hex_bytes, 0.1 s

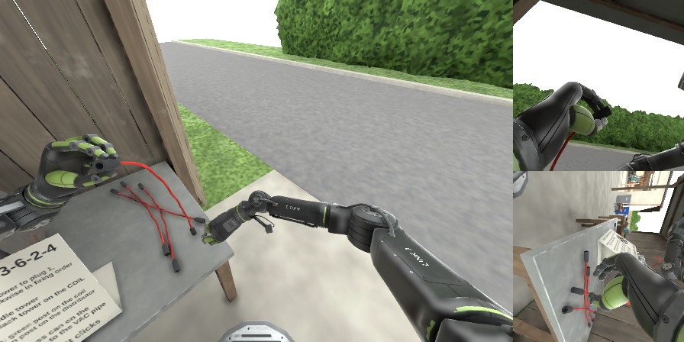R -158 570 321, -66 65 38, -51 -1 -86, 34, tips 15 23 124, 24 71 125, 6 71 125, -10 40 66, -21 39 60. L -263 189 232, 100 -2 -8, -2 86 -50, 14, tips 15 -32 124, 23 -61 125, 6 -61 125, -10 -43 56, -22 -42 51. Base. Head 0 41. Camera 676, 0 66 75, 100 0 0

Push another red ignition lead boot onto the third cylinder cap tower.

800800800800800800A5C800800800800800800800800800800800800800800800800800800800800800FFF800800800800800800800800800800800800800800800800800800800800
